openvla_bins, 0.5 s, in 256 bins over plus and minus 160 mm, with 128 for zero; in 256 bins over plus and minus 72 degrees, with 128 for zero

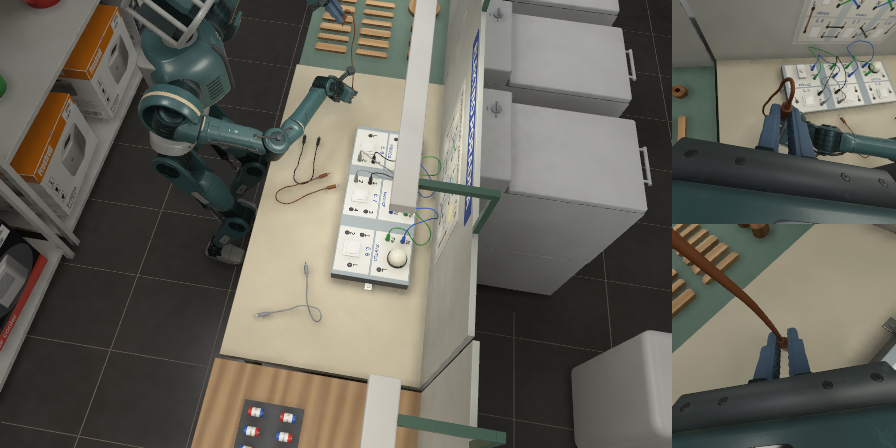R 61 -490 1923, 49 -13 86, 71 63 -31, 11. L 16 -657 1654, 61 64 47, -47 77 -43, 11. Base. Camera 1572, 3 -47 -88

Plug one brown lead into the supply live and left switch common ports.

110 167 95 127 122 139 0 141 130 155 129 122 138 0 128 128 128
